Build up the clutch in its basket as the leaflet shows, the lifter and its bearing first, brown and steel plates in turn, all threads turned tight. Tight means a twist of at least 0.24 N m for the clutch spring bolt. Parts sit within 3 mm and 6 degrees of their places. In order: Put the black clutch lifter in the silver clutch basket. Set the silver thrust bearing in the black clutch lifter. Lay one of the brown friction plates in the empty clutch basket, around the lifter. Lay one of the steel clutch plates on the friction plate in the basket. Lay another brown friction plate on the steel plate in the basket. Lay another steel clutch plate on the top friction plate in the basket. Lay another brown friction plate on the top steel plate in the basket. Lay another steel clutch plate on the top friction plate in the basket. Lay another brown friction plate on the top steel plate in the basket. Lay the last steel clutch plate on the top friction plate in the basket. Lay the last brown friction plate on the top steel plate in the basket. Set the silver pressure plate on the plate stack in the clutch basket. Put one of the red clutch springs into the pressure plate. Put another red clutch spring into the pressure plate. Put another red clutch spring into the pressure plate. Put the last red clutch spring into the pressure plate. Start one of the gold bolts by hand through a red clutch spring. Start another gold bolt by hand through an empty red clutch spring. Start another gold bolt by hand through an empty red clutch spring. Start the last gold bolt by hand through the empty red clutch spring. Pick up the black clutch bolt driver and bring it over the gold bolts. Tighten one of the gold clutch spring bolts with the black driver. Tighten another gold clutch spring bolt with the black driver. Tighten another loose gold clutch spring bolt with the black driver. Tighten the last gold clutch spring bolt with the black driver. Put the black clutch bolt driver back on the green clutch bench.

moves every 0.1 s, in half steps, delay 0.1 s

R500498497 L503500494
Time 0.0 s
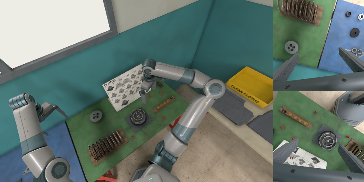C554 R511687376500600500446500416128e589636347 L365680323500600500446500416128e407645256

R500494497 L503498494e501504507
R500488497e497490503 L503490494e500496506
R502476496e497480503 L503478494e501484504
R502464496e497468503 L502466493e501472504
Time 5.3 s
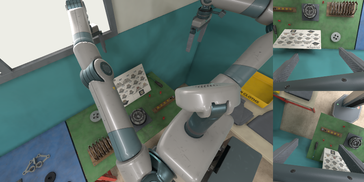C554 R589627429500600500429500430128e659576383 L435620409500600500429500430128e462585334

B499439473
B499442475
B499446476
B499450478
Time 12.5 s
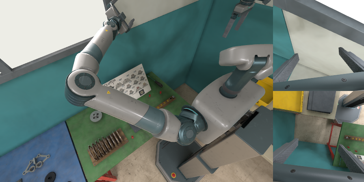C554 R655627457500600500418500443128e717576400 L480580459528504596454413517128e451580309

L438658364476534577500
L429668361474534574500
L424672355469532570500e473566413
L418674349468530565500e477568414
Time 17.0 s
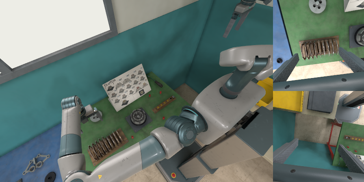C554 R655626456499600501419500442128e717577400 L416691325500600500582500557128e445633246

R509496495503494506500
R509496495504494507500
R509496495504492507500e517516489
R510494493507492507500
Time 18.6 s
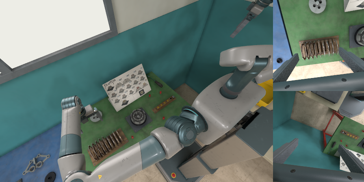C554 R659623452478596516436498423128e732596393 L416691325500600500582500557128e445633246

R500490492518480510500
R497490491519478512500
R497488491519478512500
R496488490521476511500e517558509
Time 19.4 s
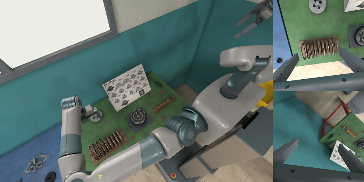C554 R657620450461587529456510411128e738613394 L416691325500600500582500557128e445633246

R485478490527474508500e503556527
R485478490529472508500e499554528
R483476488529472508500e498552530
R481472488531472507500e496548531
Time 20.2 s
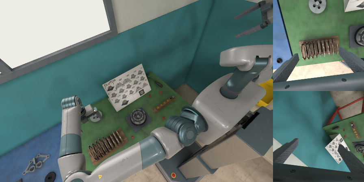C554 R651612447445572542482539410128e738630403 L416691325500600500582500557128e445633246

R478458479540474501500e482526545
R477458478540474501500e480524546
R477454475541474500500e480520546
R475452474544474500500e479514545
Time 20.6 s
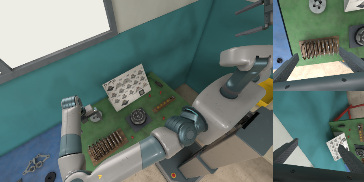C554 R647605445438561548494558419128e735635409 L416691325500600500582500557128e445633246

R475450471545476499500e477506543
R478448468545478499500e478500540 L501498499
R480448464547478497500e478494540
R477446461547478494500e473488542
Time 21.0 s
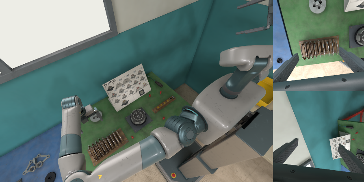C554 R643598440432550554504576435128e732636416 L416691325500600500582500557128e445633246

R463448461547474489500
R439462470540470479500e446448568
R411484484525464468500e429430583
R394508498510464461500
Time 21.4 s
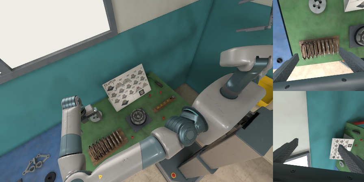C554 R636590435427542554519588457128e726632425 L416691325500600500582500557128e445633246

R387526505499464455500
R385540503493464454500
R388546501493464454500
R391552495491464456500
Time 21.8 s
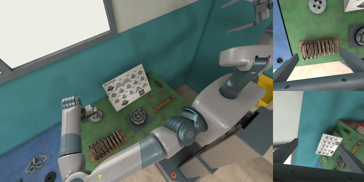C554 R618594436430560540548580464128e712620439 L416692326500600500582500557128e445633246

R394556490491464456500
R397558487491464456500e365462575
R400562481493464457500e361468568
R406564479494464459500e358478562
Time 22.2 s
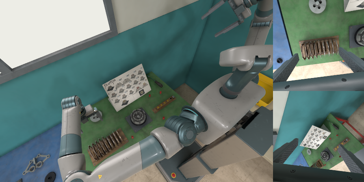C554 R601603436441577523572563472128e693611452 L416691325500600500582500557128e445633246

R410566472494464459500e360486555
R416566469494462462500e357492546
R420566465494462462500e359498539
R426566462494464464500e360504532
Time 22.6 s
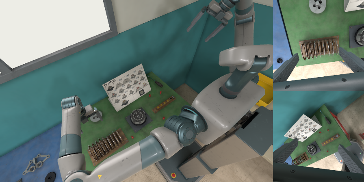C554 R586614432457590509589544487128e671608462 L416692325500600500582500557128e445633246

R431568458494464464500e362508525
R435566454495464466500e362514520
R441566451495464466500e362520514
R444566452495468469500e365526508
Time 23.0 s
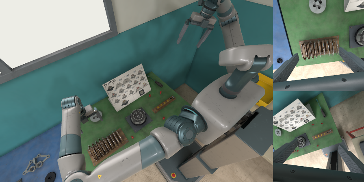C554 R574625426475597499597525504128e649609467 L416692325500600500582500557128e445633246

R444572452494474470500
R436590456493494469500
R436608467494518473500
R441614484496542479500
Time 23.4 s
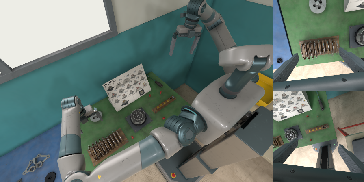C554 R564637419493600493599508515128e628613468 L416692325500600500582500557128e445633246

R453608497499556487500
R464596506502560493500
R471588510504560496500
R477582513506558497500
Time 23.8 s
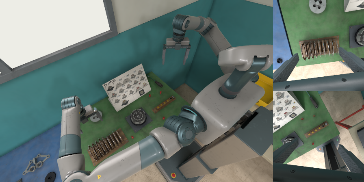C554 R555654418500600493599499486128e619619468 L416692325500600500582500557128e445633246

R478580512504554499500
R483576511504552499500e503528506
R486572511503548500500e504524504
R491568511503544500500e503524503
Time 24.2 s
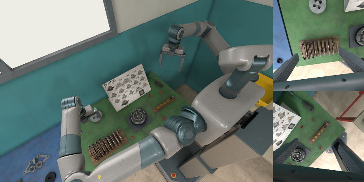C554 R551667420500600496590498457128e618624469 L416692325500600500582500557128e445633246

R495564510503540500500e501522501
R496560507503538500500e499524501
R496554507501536499500e499520501
R497550506501532499500e499518501
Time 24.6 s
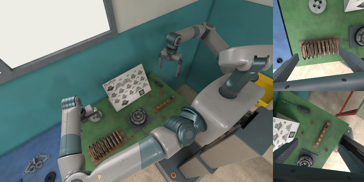C554 R550678422500600498578499438128e619628469 L416692325500600500582500557128e445633246

R500546506503528500500e497516500
R501542504503526500500e501512501
R501536504503522500500
R503532503503520500500
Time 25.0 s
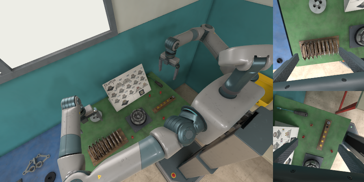C554 R549685423500600499567499426128e619630470 L416692325500600500582500557128e445633246

R503526503501516501500
R503522503501514501500
R504518502500512500500
R503514500
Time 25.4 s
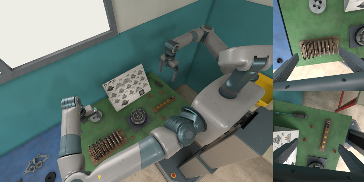C554 R549690423500600500560500420128e620632470 L416692325500600500582500557128e445633246

R503508500500506500500
hold
hold
hold
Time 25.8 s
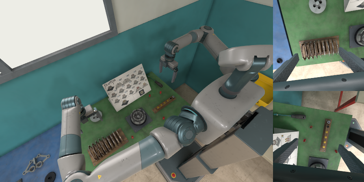C554 R549692423500600500557500418128e619633470 L416692325500600500582500557128e445633246

hold
hold
R504498499
R507498499
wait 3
R516548493500500500476e508524503 L515536486500500500465
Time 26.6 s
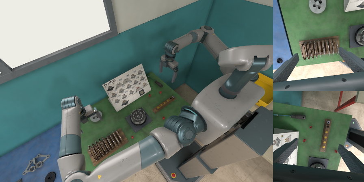C554 R549692423500600500557500418128e620633470 L416692325500600500582500557128e445633246

R530598488500500500460 L525576471501500501460
R544642483500500500466 L535610456500500500460
R550656480500500500467e520570503 L538618453501502501460e530552453
R552658479e534606498 L538620453500502500460
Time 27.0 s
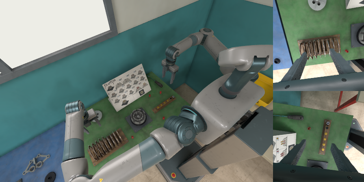C554 R552703422500600500557500418079e622640471 L418701322500600500582500557067e447638242

R550660480501500501475 L537618454501500501468
R550662480 L529610464e518518472
R549658482501500501488 L521594475e509502486
R543648484 L515562486500500500500
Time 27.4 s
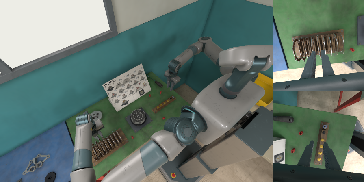C554 R560729419500600500557500418030e628657470 L423720315500600500582500557016e452645234

R534632487 L507532493
R523592492
hold
R506516497
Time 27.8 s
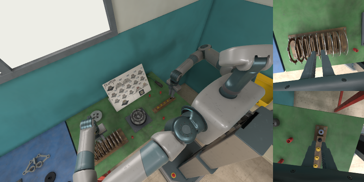C554 R566751417500600500557500418018e633671467 L425728313500600500582500557016e452645234

hold
L503498500
R503498500
hold
hold
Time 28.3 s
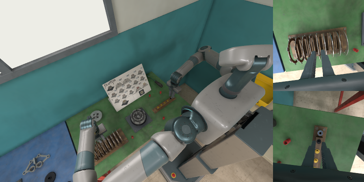C554 R566753416500600501557501418018e633673466 L425728313500600500582500557016e452644234

L504496502
R501498501
hold
hold
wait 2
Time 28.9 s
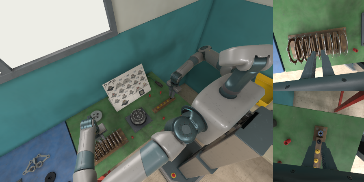C554 R566753417500600501557501418018e633673466 L425728313500600500582500557016e452644234

R504514499
R506528497
R506538497
R504536499
R504524499
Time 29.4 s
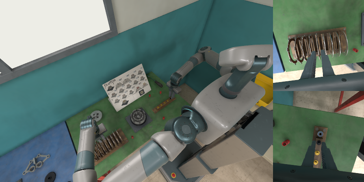C554 R566756417500600501557501418018e634675466 L425728313500600500582500557016e452644234

hold
hold
R501500499500500500482
hold
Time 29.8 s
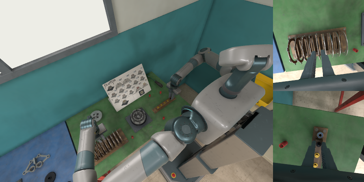C554 R566759416500600501557501418018e634676465 L425728313500600500582500557016e452644234

hold
hold
hold
hold
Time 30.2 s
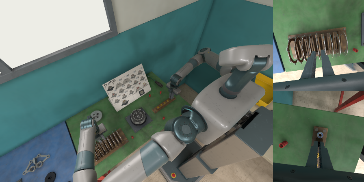C554 R566760416500600501557500418006e634677465 L425728313500600500582500557016e452644234

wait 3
R501500499
hold
hold
R500470497
R493442493
R464426476
R433428455
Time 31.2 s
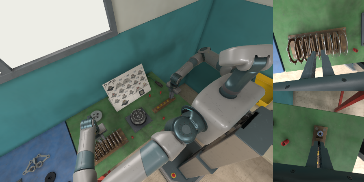C554 R565755416500600501557501418006e633675466 L425728313500600500582500557016e452644234

R406436438
R389440429e351480475
R381444423
R378448420499502501500
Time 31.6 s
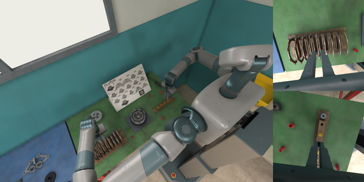C554 R550745407500600501557500418006e616672464 L425728313500600500582500557016e452644234

R378456420
R378462420
R375472420
R374482418
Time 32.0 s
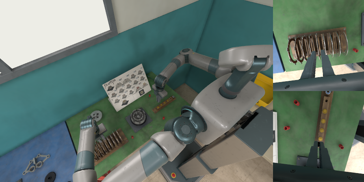C554 R530738395501600500557500418006e592669457 L425728313500600500582500557016e452645234

R372492417
R372500417
R372506417
R374512418
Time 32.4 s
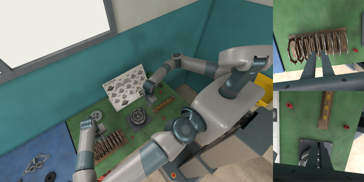C554 R509737382501600500556499417006e572669444 L425728313500600500582500557016e452645234

R382518424e410502395
R399522433e424500404
R429530454
R458536473
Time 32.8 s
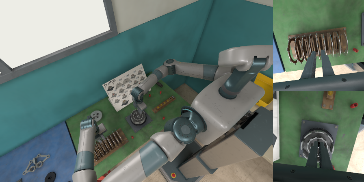C554 R491740371501600500556499417006e556669428 L425728313500600500582500557016e452644234

R482530490
hold
hold
R503500500
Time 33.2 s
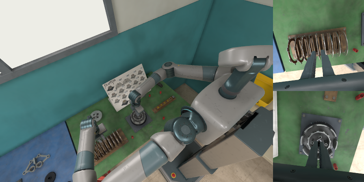C554 R487744368500600500557500417006e553671422 L425728314500600500582500557016e452645234

hold
hold
R504500499
R504504499
R506510497
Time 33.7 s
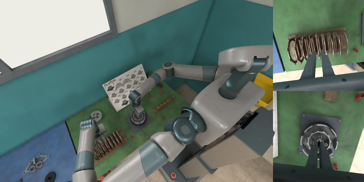C554 R487744368500600500557500418006e553671422 L425728313500600500582500557016e452645234

R506512497
R504512499
R503510500
R503508500
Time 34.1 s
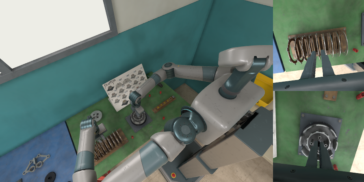C554 R487746368500600500557500418006e553672422 L425728313500600500582500557016e452645234

hold
R504504499
R503508500
R503512500
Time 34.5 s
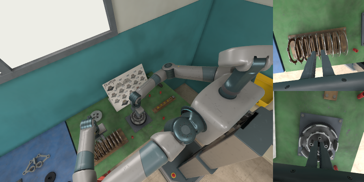C554 R487748368500600500557500418006e553673422 L425728313500600500582500557016e452645234

R503514500
R503512500
hold
R503504500
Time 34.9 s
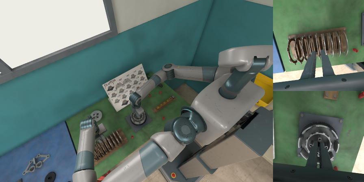C554 R487750368500600500557500418006e554674421 L425728313500600500582500557016e452645234

R503498500
hold
hold
hold
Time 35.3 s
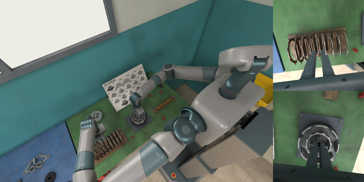C554 R487750368500600500557500418006e554675421 L425728313500600500582500557016e452645234

hold
hold
R501496499500500500510
R501498499500500500506
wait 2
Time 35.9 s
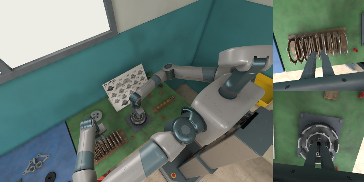C554 R487750368500600500556500417012e554674421 L425728313500600500582500557016e452645234

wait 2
R503466500
R507436502500502500500
R517418509496512501500
R538426520490526501503
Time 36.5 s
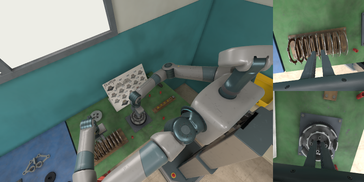C554 R487745368500600500556500417012e553673422 L425728313500600500582500557016e452645234

R569454542482554501500
R601482561473578498500
R625504575466596493500e645562619
R636514581462604489505e670572614
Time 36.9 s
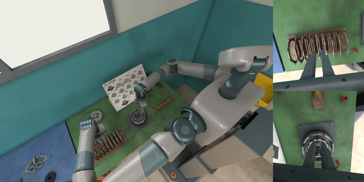C554 R498738374498599490530491405015e562673433 L425728313500600500582500557016e452645234

R640516582461606482500
R639516581460606478500
R639516581460604472500
R639516581459602468505
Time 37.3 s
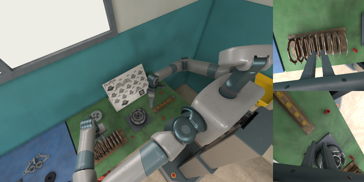C554 R519740387494595471472470409020e591684450 L425728314500600500582500557016e452644234

R640516582459600462500
R639514584457598458500
R639514584456594453500
R639514584455592449505
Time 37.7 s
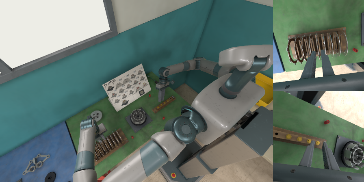C554 R541743400491588453423464447025e624692457 L425728313500600500582500557016e452645234

R639514584454588445500e673486503
R635514582455584443500
R617524572462570448500
R592532557469554455500
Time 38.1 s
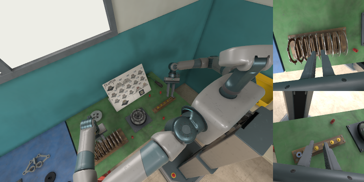C554 R563745413488576437401483498030e653691457 L425728313500600500582500557016e452645234

R558530533480532472500
R531518518489516486500
hold
hold
